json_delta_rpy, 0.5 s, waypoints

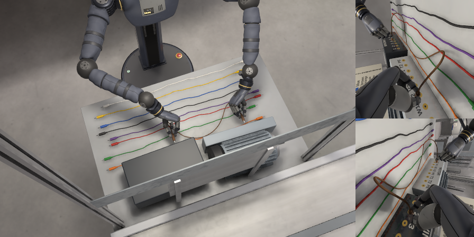R 721 -108 80, 74 -15 -65, 8 99 -13, 1, tips 12 34 125, 16 56 126, 6 45 63, -10 43 56, -22 41 51. L 739 234 79, 75 12 -65, -4 99 14, 1, tips 12 -34 125, 16 -57 126, 6 -44 68, -10 -41 60, -22 -41 55. Base. Camera 1278 -255 1688, -36 11 -93, 33 94 -2

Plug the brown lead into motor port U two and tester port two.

{"right": {"position": {"x": 4.3, "y": 15.0, "z": -12.8}, "rotation": {"roll": -0.3, "pitch": 0.4, "yaw": 3.1}, "grip": 0.00, "thumb": {"thumb_x": 2.3, "thumb_y": 12.6, "thumb_z": -3.9}, "index": {"index_x": 1.6, "index_y": -11.6, "index_z": -3.9}, "middle": {"middle_x": -0.1, "middle_y": -0.1, "middle_z": -0.2}, "ring": {"ring_x": -0.1, "ring_y": 0.4, "ring_z": 0.3}, "little": {"little_x": 0.5, "little_y": 0.1, "little_z": 0.4}}, "left": {"position": {"x": 4.2, "y": -11.3, "z": -14.0}, "rotation": {"roll": 0.0, "pitch": 0.5, "yaw": -3.4}, "grip": 0.00, "thumb": {"thumb_x": 1.6, "thumb_y": -7.1, "thumb_z": -1.7}, "index": {"index_x": 0.8, "index_y": 6.0, "index_z": -1.9}, "middle": {"middle_x": -0.1, "middle_y": 0.3, "middle_z": -0.9}, "ring": {"ring_x": -0.1, "ring_y": -0.1, "ring_z": -0.1}, "little": {"little_x": 0.2, "little_y": 0.0, "little_z": 0.1}}}
